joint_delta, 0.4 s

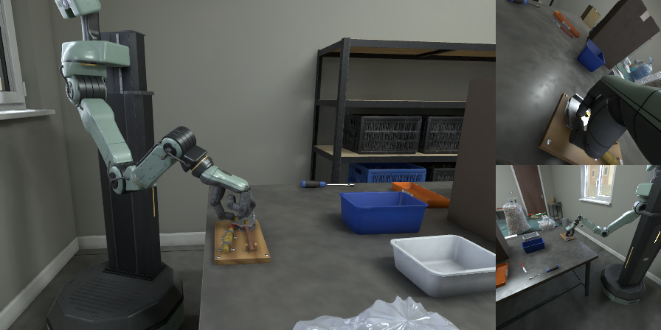R joints -62 40 83 25 -86 -39, 318 672 32, 6 14 -99, -29 95 12, 0, tips 22 43 128, 25 68 130, 8 54 76, -13 52 68. Torso joints 415. Base. Camera 1057 904 361, -94 -26 -22, -26 96 1

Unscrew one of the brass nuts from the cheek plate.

R520612294627396160501t501509496i501494497m500500500r500500500 B500500500
